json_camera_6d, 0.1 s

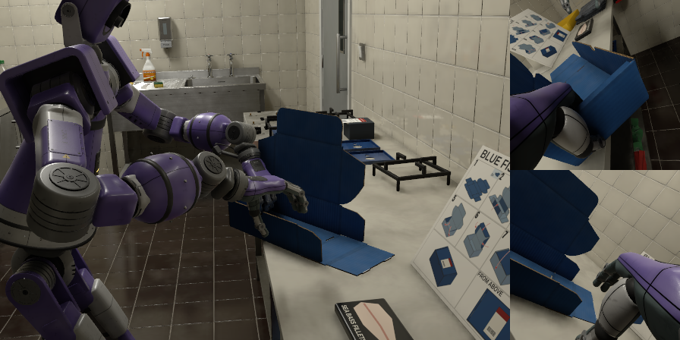R 54 103 1170, 41 80 44, 77 -56 30, 75, tips 15 1 125, 21 92 125, 4 92 125, -12 93 121. L 8 109 1535, 4 96 28, -50 -22 84, 4, tips 16 -39 124, 20 -58 125, 4 -56 124, -12 -55 120. Base. Camera 1420, -4 -96 -28
{"right": {"position": [0.054, 0.103, 1.170], "rotation": [-0.489, -0.219, 0.844, 0.771, -0.561, 0.301], "gripper": 0.075, "thumb": [0.015, 0.001, 0.125], "index": [0.021, 0.092, 0.125], "middle": [0.004, 0.092, 0.125], "ring": [-0.012, 0.093, 0.121]}, "left": {"position": [0.008, 0.109, 1.535], "rotation": [-0.863, 0.175, -0.474, -0.503, -0.218, 0.836], "gripper": 0.004, "thumb": [0.016, -0.039, 0.124], "index": [0.020, -0.058, 0.125], "middle": [0.004, -0.056, 0.124], "ring": [-0.012, -0.055, 0.120]}, "base": [0.000, 0.000, 0.000]}

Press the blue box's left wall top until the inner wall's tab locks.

{"right": {"position": [0.054, 0.103, 1.170], "rotation": [-0.489, -0.219, 0.844, 0.771, -0.561, 0.301], "gripper": 0.075, "thumb": [0.015, 0.002, 0.124], "index": [0.021, 0.091, 0.125], "middle": [0.004, 0.092, 0.125], "ring": [-0.013, 0.093, 0.122]}, "left": {"position": [0.025, 0.106, 1.541], "rotation": [-0.934, 0.136, -0.329, -0.354, -0.244, 0.903], "gripper": 0.000, "thumb": [0.015, -0.059, 0.115], "index": [0.020, -0.039, 0.117], "middle": [0.004, -0.052, 0.122], "ring": [-0.012, -0.055, 0.120]}, "base": [0.000, 0.000, 0.000]}
